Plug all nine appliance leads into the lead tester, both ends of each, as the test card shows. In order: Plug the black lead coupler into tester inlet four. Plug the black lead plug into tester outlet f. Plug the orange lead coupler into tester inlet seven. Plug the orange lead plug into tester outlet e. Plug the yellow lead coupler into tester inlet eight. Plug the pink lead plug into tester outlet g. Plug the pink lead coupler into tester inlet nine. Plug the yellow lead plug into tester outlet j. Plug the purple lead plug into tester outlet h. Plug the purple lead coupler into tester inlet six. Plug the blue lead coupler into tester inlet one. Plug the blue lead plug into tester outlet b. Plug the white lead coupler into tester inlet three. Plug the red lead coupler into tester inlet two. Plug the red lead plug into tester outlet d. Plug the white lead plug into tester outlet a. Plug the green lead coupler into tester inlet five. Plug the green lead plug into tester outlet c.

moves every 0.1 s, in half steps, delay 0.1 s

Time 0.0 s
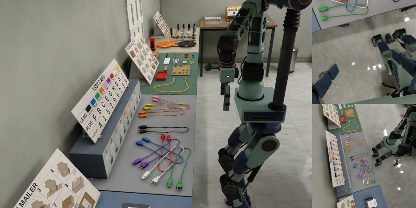C529 R571658531501600500514500599138e621558597

hold
B503503499
B509510496
B517518493
B522524491
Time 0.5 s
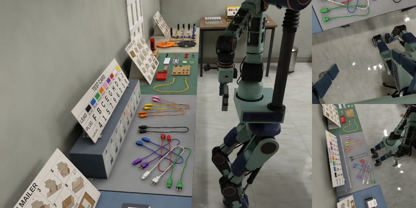C529 R568658529501600500515500599138e619558596

B523525490
B520522491
B514515494
B506506498
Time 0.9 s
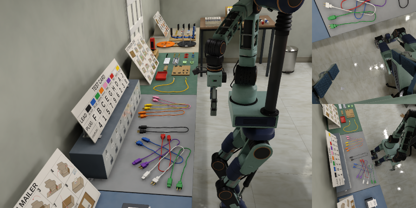C529 R555658522501600500518500598138e608558587

hold
hold
hold
hold
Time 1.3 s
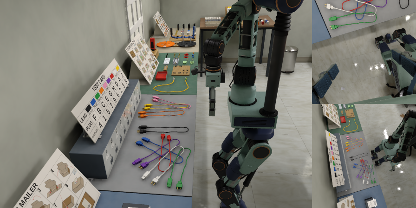C529 R554658522501600500518500598138e606558586

hold
R483512522500500500460
R460524546501500502460
R440536566501500504460
R426544582500498506460
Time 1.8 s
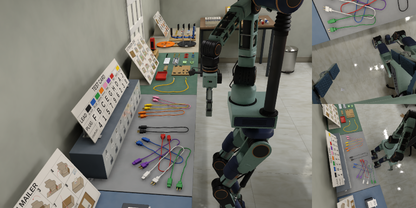C529 R550660526501600500518500598132e606558586

R417548592502498510460
R418548594503498514460
R418550594504498516460
R416550592504496516460
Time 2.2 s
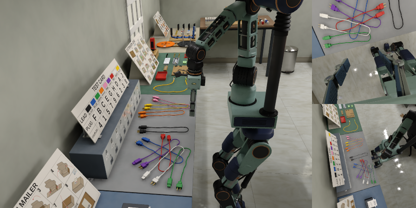C529 R533671545494600501517500599077e604559584

R417548592504496516467
R417548592502498516500
R417550592502498516500
R416550592504496516500
